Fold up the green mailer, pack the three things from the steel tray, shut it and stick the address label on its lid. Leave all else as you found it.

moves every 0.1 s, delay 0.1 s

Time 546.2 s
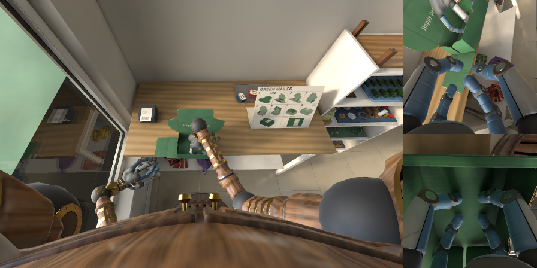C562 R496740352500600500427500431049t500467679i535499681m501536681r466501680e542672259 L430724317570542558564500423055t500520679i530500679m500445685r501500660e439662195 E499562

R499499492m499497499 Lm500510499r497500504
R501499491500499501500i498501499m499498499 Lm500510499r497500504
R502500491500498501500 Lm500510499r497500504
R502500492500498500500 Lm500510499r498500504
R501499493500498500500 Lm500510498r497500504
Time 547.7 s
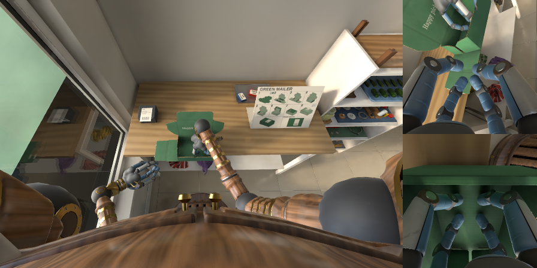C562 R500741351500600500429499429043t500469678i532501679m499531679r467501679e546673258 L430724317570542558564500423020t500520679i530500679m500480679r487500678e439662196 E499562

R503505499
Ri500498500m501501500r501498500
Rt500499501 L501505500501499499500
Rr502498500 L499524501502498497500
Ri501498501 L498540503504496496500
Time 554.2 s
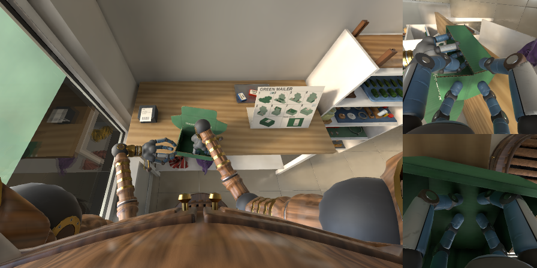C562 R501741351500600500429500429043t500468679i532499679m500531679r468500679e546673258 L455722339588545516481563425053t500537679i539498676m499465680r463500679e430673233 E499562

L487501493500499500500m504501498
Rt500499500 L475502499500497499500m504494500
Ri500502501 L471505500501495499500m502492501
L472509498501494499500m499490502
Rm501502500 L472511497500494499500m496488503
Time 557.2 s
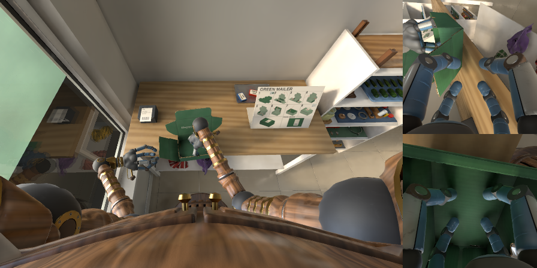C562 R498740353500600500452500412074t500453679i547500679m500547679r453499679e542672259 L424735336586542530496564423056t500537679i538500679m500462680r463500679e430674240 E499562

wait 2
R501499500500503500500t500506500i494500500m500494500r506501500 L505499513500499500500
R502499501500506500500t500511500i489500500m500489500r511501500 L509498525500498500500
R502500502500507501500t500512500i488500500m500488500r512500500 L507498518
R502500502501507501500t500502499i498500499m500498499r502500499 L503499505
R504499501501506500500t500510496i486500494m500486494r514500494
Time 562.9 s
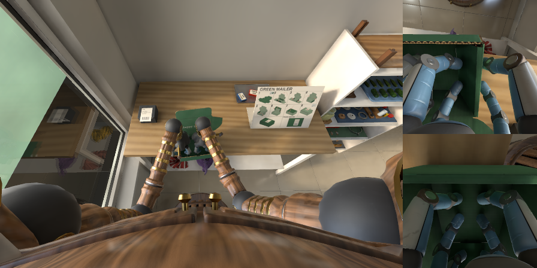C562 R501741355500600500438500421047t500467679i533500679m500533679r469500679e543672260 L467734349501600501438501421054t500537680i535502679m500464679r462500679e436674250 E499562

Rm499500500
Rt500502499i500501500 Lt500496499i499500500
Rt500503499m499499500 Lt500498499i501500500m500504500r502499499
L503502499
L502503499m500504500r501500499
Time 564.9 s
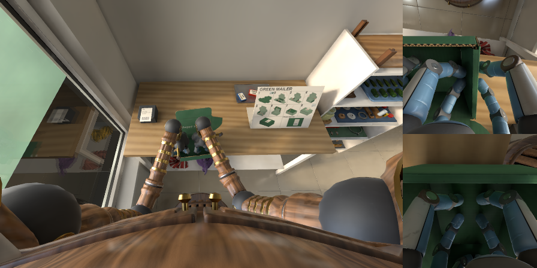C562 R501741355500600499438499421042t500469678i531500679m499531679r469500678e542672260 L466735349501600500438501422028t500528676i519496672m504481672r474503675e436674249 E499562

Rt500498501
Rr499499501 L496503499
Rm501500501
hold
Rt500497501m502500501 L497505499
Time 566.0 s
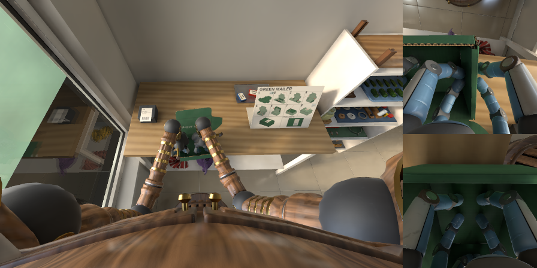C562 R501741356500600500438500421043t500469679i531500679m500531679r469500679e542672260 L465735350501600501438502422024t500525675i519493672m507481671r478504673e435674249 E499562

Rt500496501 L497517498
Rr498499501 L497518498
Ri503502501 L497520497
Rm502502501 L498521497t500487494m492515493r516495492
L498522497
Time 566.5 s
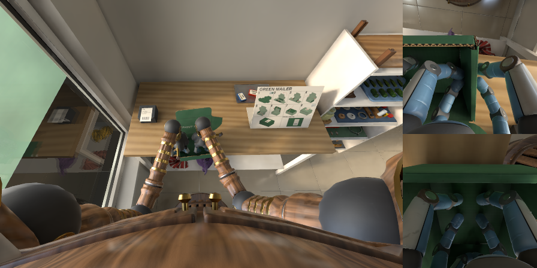C562 R501741356500600500438500421043t500468679i531500679m500531679r468499679e542672261 L465736350501600501438502422023t500524674i519491671m509481671r480505671e435674250 E499562

L498523497
Rm502503501r498500501 L498525497
Ri504502502
Rt500498502
hold
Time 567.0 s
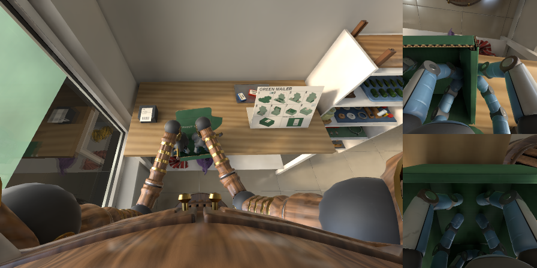C562 R501741356500600501438500421044t500468679i531500678m500531679r468500679e542672261 L465738350502600501437502422023t500524674i520491672m510481671r483507670e436674250 E499562

hold
Rm502503501 L499518497
Rt500497501
Ri504501502 Lt500492496i488502494m497512494r510494496
R501501498
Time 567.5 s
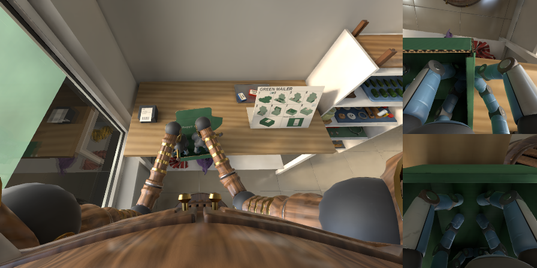C562 R501741355500600500438500422044t500469679i531501679m500532679r469500679e543672260 L464741349500600500438500422011t500518671i514498669m503487669r488506668e436674249 E499562

R501481498501500501500
R502461498504500501500m500500501r499500500
R502454497509500501500t500501499i499499499m499498499r501500499
R503458496513502502500t500502499i497499498m498498499
R509465497513506504500
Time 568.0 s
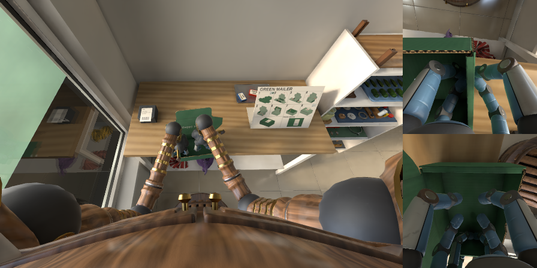C562 R502725355499599511437508422047t500467679i534501680m501533679r468500679e548673257 L464741349500600500438500422011t500518672i514498670m503487669r488506668e436674248 E499562

R515472499510510506500i498499499
R519479501507513507500
R521483502506515507500e529499493 L501507501
R522485502505516507500e528498494 L500506510499501500500
R521486502504515507500 L498504519500502500500
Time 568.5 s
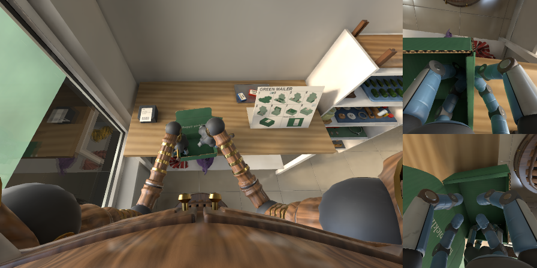C562 R511711356494596529420512441045t500468679i532500679m500532679r468500679e566674251 L464741350500600500438500422011t500518672i514498670m503488670r488507668e436674249 E499562

R522486503504515507500 L496503523
R521486502504515507500 L495503523500502499500
R520486501504515507500 L495503522i487502492
R520486502504515507500 L495503522500502500500
R520486502504515506500 L495503522500502500500r510494494
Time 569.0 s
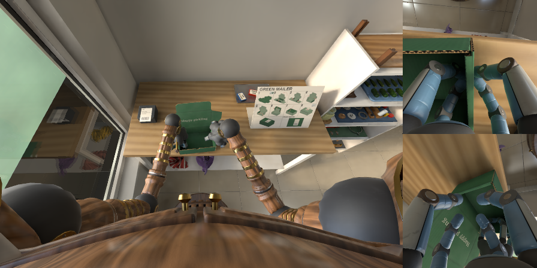C562 R522703357491592538405504468045t500468679i532500679m500532679r468500679e577672245 L462741362500600500435500424011t500518672i514498670m503487670r488506669e440673259 E499562

R520486504504515506500 L495503522500502500500
R519486507504516507500 L495503522500502500500
R519485511503516507500 L495503523500502500500
R518485516502515507500 L495503523500502500500
R517485520502515507500 L496503522500502500500e509494521
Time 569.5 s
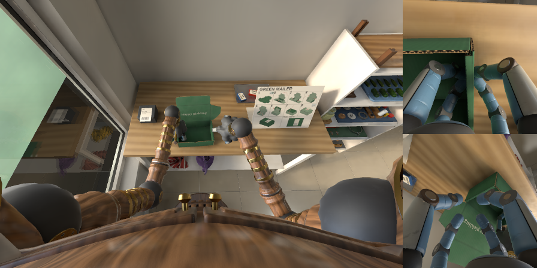C562 R533695362492588547400492498045t500468679i532500679m500532679r468500679e580671241 L460741375500600500431500427011t500518672i514498670m503487670r488506669e443671271 E499562

R516484522502515507500 L496503522501502500500e509493521
R517484523502516507500 L496503519501502500500
R516484524502516507500 L497503510500501500500t500492496
R516484524502515507500
R516484524502515507500
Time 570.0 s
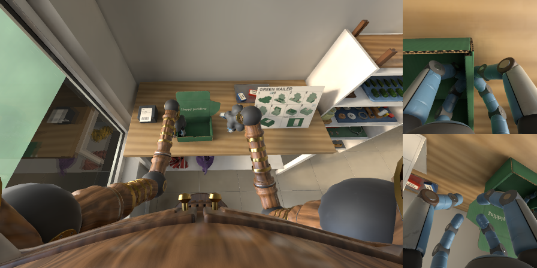C562 R543686375494585552406477526045t500468679i532500679m500532679r468500679e569673246 L459741384500600500429500429011t500518672i514498670m503487670r488506669e447668280 E499562

R516484524502516507500
R517483524502516507500 Li487503492m497513492
R516484524502516507500
R516484524502516507500
R514485521502514506500
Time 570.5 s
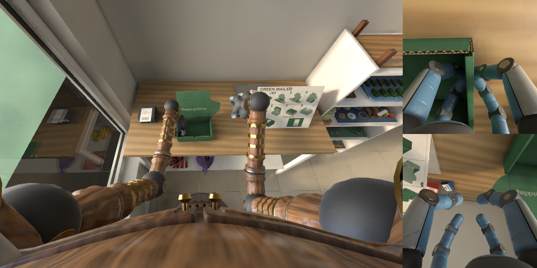C562 R554677389498583556423463552045t500468679i532500679m500532679r468500679e553673259 L460741384500600500429500429011t500517672i514498670m503487670r488506669e447668280 E499562

R507492511e482497514
R501497502501502500500
hold
hold
R500500499 Lt500495497i491502495m498508495r507496496
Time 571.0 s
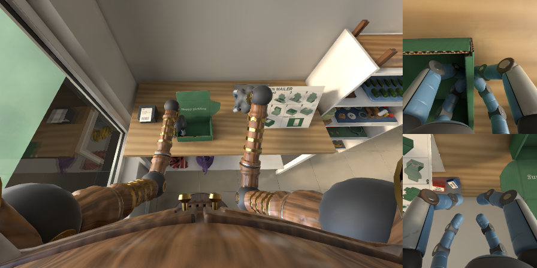C562 R557674393500582557430459558045t500468679i532500679m500532679r468500679e546672265 L460741384500600500429500429011t500517672i514498670m503487670r488506669e447668280 E499562

Lt500499499i498500499m500502499r502499499
L499502499t500501500i501500500m500499500r499500500
Lt500501500i501500500m500499500r498500500
Lt500502500i502500500m500498500r498499500
Lt500502500i502500500m500498500r497499501
Lt500510502i511501503m499488503r488498504
Lt500519504i524502506m497475506r477496507
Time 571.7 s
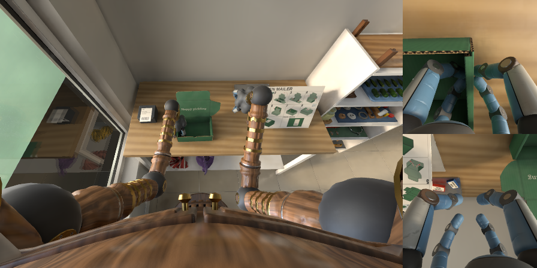C562 R557674393500582557430459558045t500468679i532500679m500532679r468500679e546672265 L460741384500600500429500429016t500520673i517497671m503484671r486506669e447668280 E499562

Lt500518505i524502507m497476507r477496508
Lt500512504i516502505r483496506
Lt500506502i508501503m499493503r491497503
Li507501502m499495502r495498501
Li507501502m499495502
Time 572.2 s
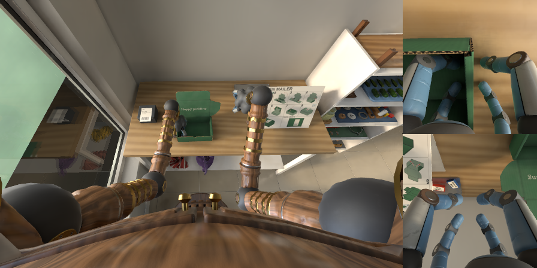C562 R557674393500582557430459558045t500468679i532500679m500532679r468500679e546672265 L459741384500600500429500429060t500541678i538500677m500461677r460501678e447668280 E499562

Li507501502m499494502
Li507500502m499494502
L500501498i507500503m499494503
Lm500494503
Lm500494502
hold
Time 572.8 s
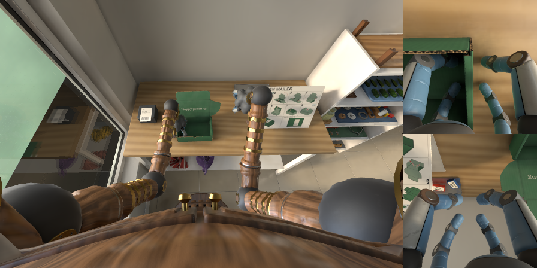C562 R557674393500582557430459558045t500468679i532500679m500532679r468500679e546672265 L459741384500600500429500429065t500542678i543500679m500458679r458500678e447668280 E499562

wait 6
Lm500496501
hold
L500501499i504500501
hold
L501500498m500498501
Li503500501
L500499499i501500501
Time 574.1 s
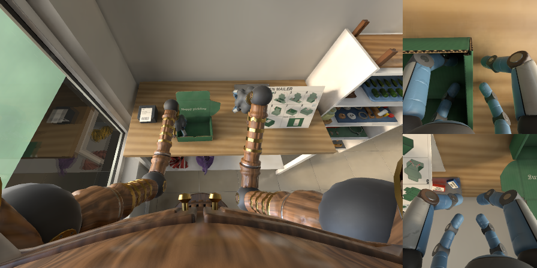C562 R557674393500582557430459558045t500468679i532500679m500532679r468500679e546672265 L459741384500600500429500429068t500542678i545500679m500455679r458500678e447668280 E499562

L500499499m501499500
Li499500500m501501500
Li498500499m500502499
Li498500499m500503499
Li498500499
hold
hold
L499499499i499500500
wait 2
L500482499
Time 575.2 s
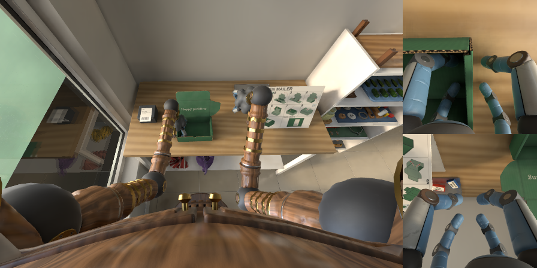C562 R557674393500582557430459558045t500468679i532500679m500532679r468500679e546672264 L459740384500600500429500429066t500542678i543500679m500457679r458500678e447668280 E499562

L500464499501500500500
L500457499
L497460498501500500500
L486471498500499500500
L477484498500498500500
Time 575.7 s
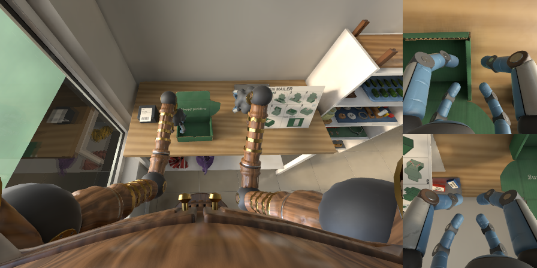C562 R557674393500582557430459558045t500468679i532500679m500532679r468500679e546672265 L458722384500600502429502429066t500542678i543500679m500457679r458500678e447668279 E499562

L483493499
L494497498
hold
hold
L500500499
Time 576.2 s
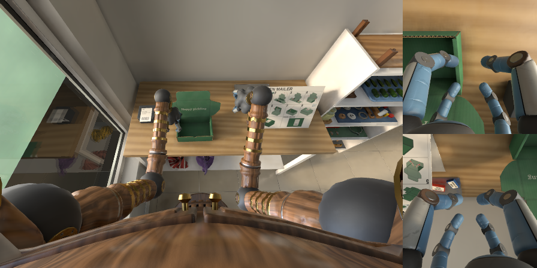C562 R557674393500582557430459558045t500468679i532500679m500532679r468500679e546672264 L452719383500600502430502428066t500542678i543500679m500457679r458500678e446668279 E499562

hold
L499502501499500500500
L499506503498500500500
L500509503
L501509501
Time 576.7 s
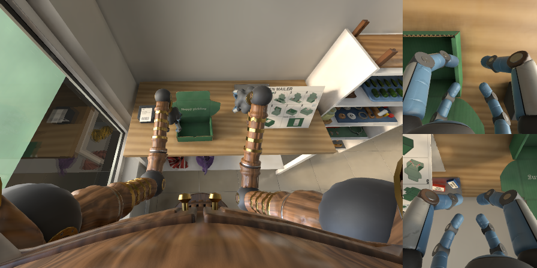C562 R557674393500582557430459558045t500468679i532500679m500532679r468500679e546672265 L452722384500600500430500428065t500542678i543500679m500457679r458500678e446668281 E499562

L501510499
L501513499500499501500i500498501m500498501
L500514499
Li502495502m501496502
L498506498m502495503
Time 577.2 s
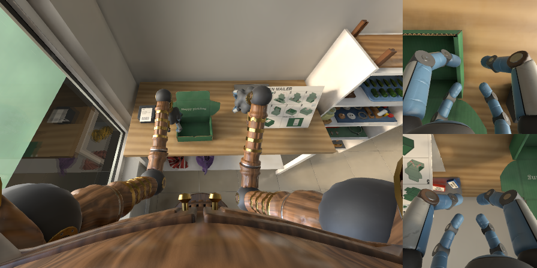C562 R557674394500582558430459558045t500468679i532500679m500532679r468500679e546672266 L453723386502600500431501428062t500542678i541504677m498461677r458500678e446667284 E499562

L497492498501500502500i503493503m502494503
L494479495505500502500i503493503m502494504
L487469490510500502500i500499501m501498501
L482468485514500501500i499502499m500501499
L479472484515500501500m499503499
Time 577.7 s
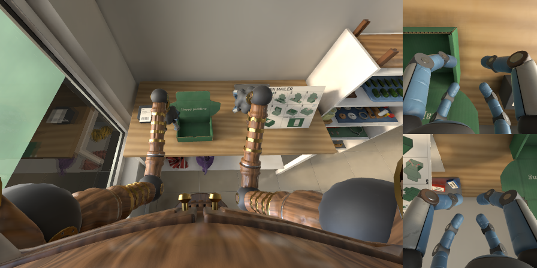C562 R557674392500582557430459558045t500468679i532500679m500532679r468500679e546672264 L449713382500599510431507428068t500542678i544497680m501454680r458500678e444669276 E499562

L477476485516500501500i499502499m499502499
L477478486516500501500
L482483490512500500500
L491491495506500500500
hold
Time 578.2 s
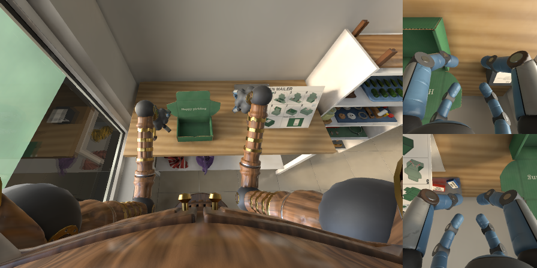C562 R557674393500582557429459558045t500468679i532500679m500532679r468500679e546672265 L438702378500594535430525433066t500542678i543500679m500457679r458500678e437674257 E499562

hold
hold
B499498502
B498492507
B497483515
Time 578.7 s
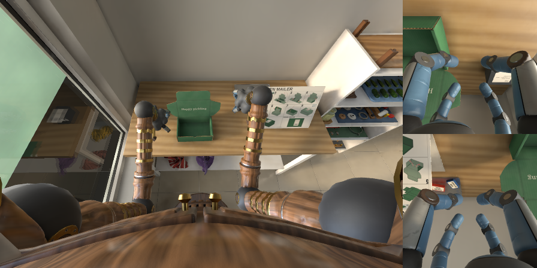C562 R557674393500582557429459558045t500468679i532500679m500532679r468500679e547672265 L438702377500593536430525433066t500542678i543500679m500457679r458500678e436674255 E499562

B496474522
B495465529
B495458536
B494451542
B493446546
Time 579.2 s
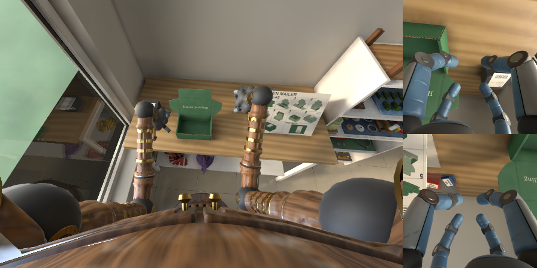C562 R557674393500582557430459558045t500468679i532500679m500532679r468500679e545672265 L439701378499593536430525433066t500542678i543500679m500457679r458500678e435674257 E499562

B493442550
B493438553
B493436555
B493435556
B493436555
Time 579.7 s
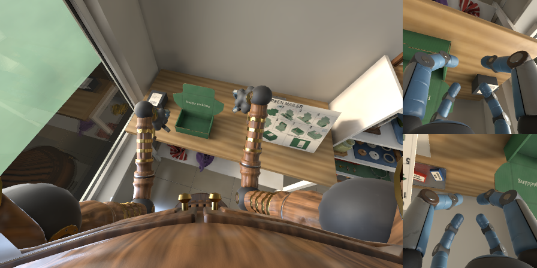C562 R557674393500582557429459558045t500468679i532500679m500532679r468500679e544672265 L438701378500593536430525433066t500542678i543500679m500457679r458500678e434674258 E499562

B493438554
B493441551
B494445547
B494450543
B494457538
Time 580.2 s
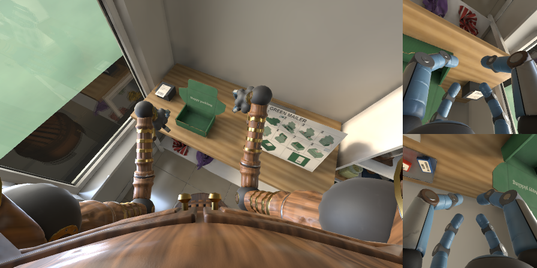C562 R556674393500582557430459558045t500468679i532500679m500532679r468500679e543672265 L438701378499593536430525433066t500542678i543500679m500457679r458500678e433674257 E499562

B495464531
B497472524
B497480517
B498489509
hold
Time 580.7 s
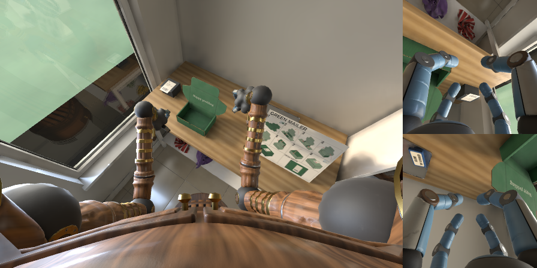C562 R556674393500582557430459558045t500468679i532500679m500532679r468500679e544672265 L437701378499593536430525433066t500542678i543500679m500457679r458500678e435674256 E499562

hold
hold
hold
hold
hold
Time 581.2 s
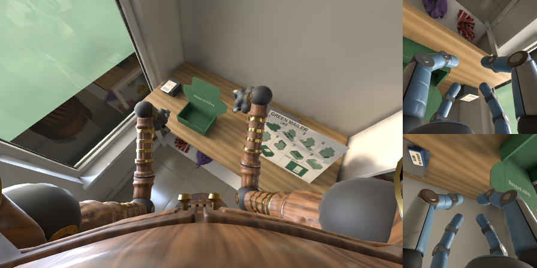C562 R557674393500582557429459558045t500468679i532500679m500532679r468500679e547672265 L438702378500593536430525433066t500542678i543500679m500457679r458500678e437674255 E499562

hold
hold
hold
Rt500489500i506500500m500506499r494500500
hold
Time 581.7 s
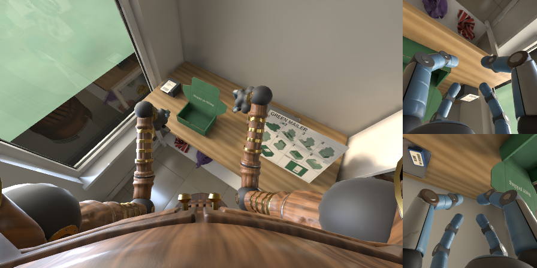C562 R557674393500582557429459558045t500468679i532500679m500532679r468500679e546672265 L438702378499593536430525433066t500542678i543500679m500457679r458500678e436674255 E499562

Rt500488500i507500500m500507500r493500500
Rt500486500i507500500m500509501r493500500
Rt500485500
Rt500484500
Rt500484500
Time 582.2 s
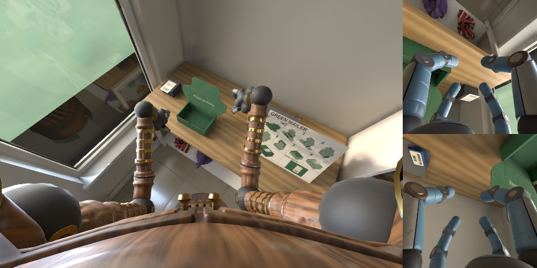C562 R557674393500582557430459558079t500445679i541500679m500543679r458500679e546672265 L438702378499593536430525433066t500542678i543500679m500457679r458500678e436674255 E499562

Rt500487500
Rt500492500
hold
hold
hold
R509513512496507502500
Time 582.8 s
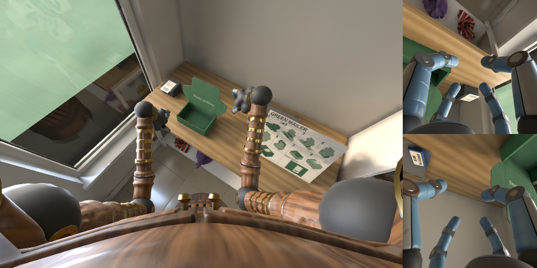C562 R557674393500582557430459558095t500430679i542500679m500544679r457500679e546672265 L438702378499593536430525433066t500542678i543500679m500457679r458500678e436674255 E499562

R518526525492513504500
R521531530491515505500
R522531529491516504500
R522530527491516504500
R523528526492516504500
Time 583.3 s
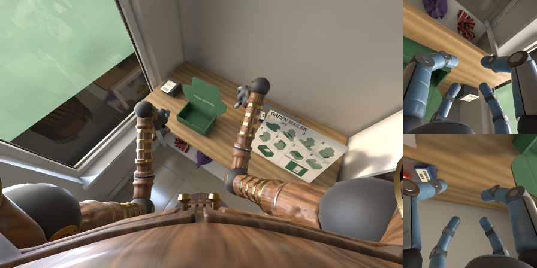C562 R567690406505590543450465579095t500430679i542500679m500545679r457500679e535666281 L438702377499593536430525433066t500542678i543500679m500457679r458500678e436674255 E499562

R526527523492516504500
R527527520491516504500e493475544
R530525517491516504500e499474544
R533524514492516504500e508475542
R536523510492516504500
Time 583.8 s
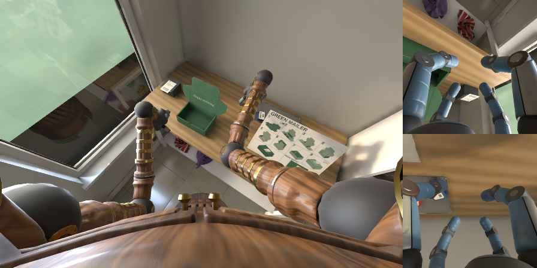C562 R583705417507597525479477595095t500430679i542500679m500545679r457500679e531653305 L438702377499593536430525433066t500542678i543500679m500457679r458500678e436674255 E499562

R538521507491516504500
R540520503491515504500
R542519500492515504500
R544518498492516504500
R542515497492515503500
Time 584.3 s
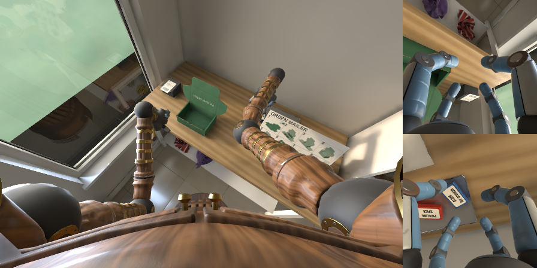C562 R604718419502600506510494599095t500430679i542500679m500545679r457500679e545640324 L438702377499593536430525433066t500542678i543500679m500457679r458500678e436674254 E499562

R525508497495508502500
R507501498
R499498498501500499500
hold
hold
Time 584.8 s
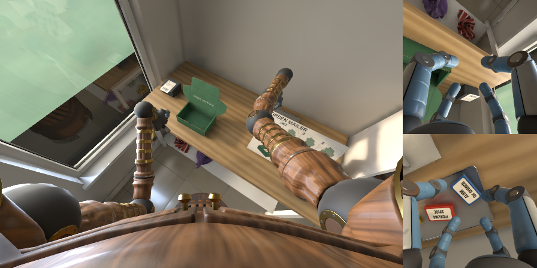C562 R613722418500600500521500598095t500430679i542500679m500545679r457500679e557633331 L438701377499593536430525433066t500542678i543500679m500457679r458500678e436674254 E499562

hold
hold
hold
R499499499
hold
R499499499
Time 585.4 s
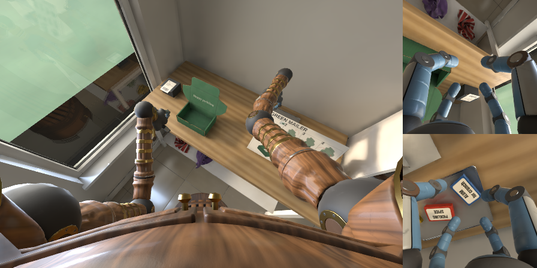C562 R613722418500600500521500598095t500430679i542500679m500545679r457500679e557634331 L438701377499593536430525433066t500542678i543500679m500457679r458500678e436674254 E499562

hold
hold
R500509499500503500500
R501519500500505500500
R501523500500505500500
R501522500500505500500
